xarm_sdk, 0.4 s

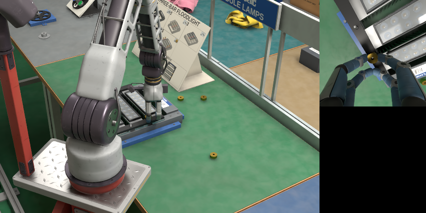R 693 26 75, -1 0 -100, 89 46 -1, 17, tips 18 -16 146, 18 17 146, -18 5 142, -18 -6 142. Base. Camera -666 -590 1128, 76 33 -56, 40 -92 0
arm.set_servo_cartesian([692.5, 25.7, 75.0, -179.7, -0.1, 117.4])
arm.set_gripper_position(115)
arm.move_thumb(18.5, -16.3, 146.2)
arm.move_index(18.4, 16.8, 145.8)
arm.move_middle(-18.4, 5.4, 142.2)
arm.move_ring(-18.4, -5.7, 142.2)
base.move(0.0, 0.0, 0.0)

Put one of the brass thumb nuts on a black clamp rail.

arm.set_servo_cartesian([675.4, 26.1, 74.0, -180.0, 0.4, 60.8])
arm.set_gripper_position(14)
arm.move_thumb(18.6, 0.8, 139.0)
arm.move_index(18.4, -7.6, 135.0)
arm.move_middle(-18.4, -6.1, 136.4)
arm.move_ring(-18.4, 5.9, 136.4)
